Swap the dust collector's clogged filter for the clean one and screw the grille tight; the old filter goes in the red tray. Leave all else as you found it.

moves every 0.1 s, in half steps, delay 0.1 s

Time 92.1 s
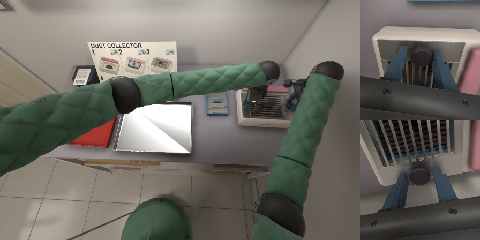C565 R621671345500600500528500596040e552624237 L572672349500600500549500587040e449599320

R498496499500610500500e474482541 L497496497500610500500
R498496499498612499500 L498494499500612500500
R497494500500614497500 L498496499500614500500e521468509
R496494499500614497500 L497496500500616500500
R496494499498614499500 L496496499500614500500
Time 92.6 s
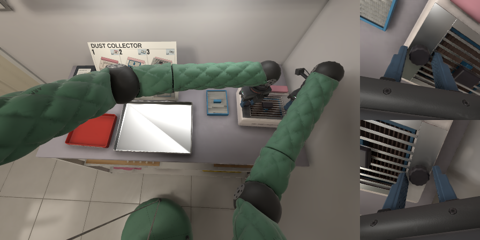C565 R621671345500600500597500522040e541623245 L573672349500600500600500500040e450591325

R497494500500604500460 L497494497498604499460
R497494500501566498500 L497496497498568499500
R498496499500524497500
R498496499
hold
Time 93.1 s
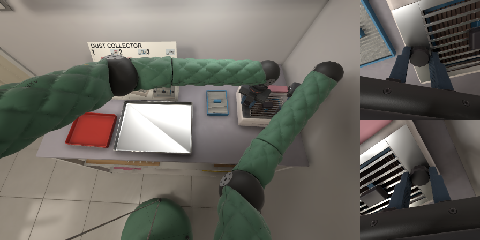C565 R621671345500600500593500462028e535621250 L572672349500600500582500443028e449589327

hold
R498496499500492500500 L500496497501492498500
R498496499498452499500e539490496 L500496497501452498500
R498496499498410499500 L500494497500410500500e519514480
R498496499500390500500 L500494497498390499500
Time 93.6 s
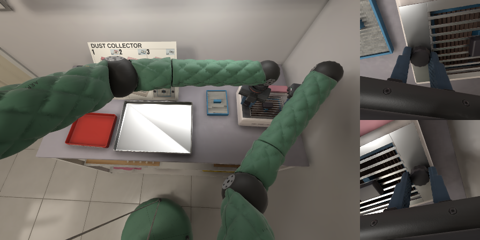C565 R621671345500600500600500496028e539623246 L572672349500600500596500473028e449591326

R498496499501386498500 L500496497501384498500
R498496499501384498500 L500494497500382500500
R498496499500384500500 L500494497500382497500e520520475
R497496497500384500500 L500494497500384497500
R497496497501384498500e562482484 L498494496498384499500
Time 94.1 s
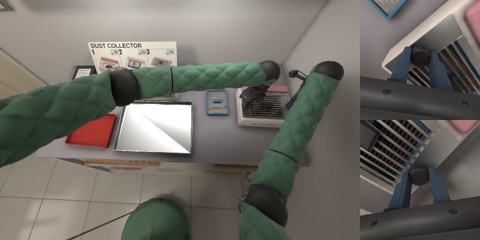C565 R621671345500600500552500585028e550624238 L572672349500600500570500571028e449597322

R497496497500384500500 L498494496498384499500
R497496497498384499500 L498494496500384500500
R497496497500386497500 L498494496501386498500
R497496497500386500500 L498494496501386498500
R498496496500384500500 L500494497500382497500e527518468
